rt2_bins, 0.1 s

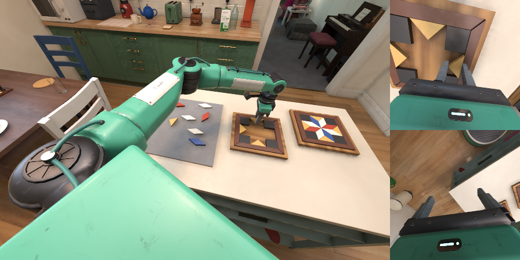R 458 -460 308, 0 0 -100, 0 100 0, 110. L 734 115 43, 0 0 -100, 91 42 0, 33. Base. Head 38 49. Camera 117 46 579, 51 40 -76, 61 -79 0

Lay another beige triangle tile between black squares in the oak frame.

0 128 128 128 128 128 128 0 128 128 126 128 128 128 254 128 128 128 128 128
